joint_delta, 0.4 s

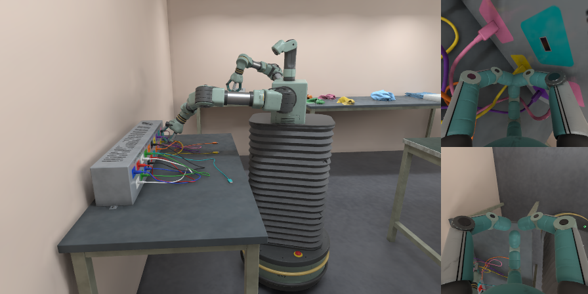R joints 144 72 -116 119 -124 117 24, 423 -413 268, 36 -13 -93, -87 31 -38, 13, tips 0 -14 132, 12 7 132, -13 8 133. L joints 97 20 -115 82 -142 74 69, 700 146 50, 60 16 -78, 76 19 62, 0, tips 0 3 132, 7 -4 132, -7 -5 132. Torso joints 277. Base. Camera 11 1543 487, 24 -92 -30, -97 -24 -2

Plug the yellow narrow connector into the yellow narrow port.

R501501500501500501500499t500500500i500500500m500500500 L502502497516490507513500t500508499i501500497m498500497 B500500500
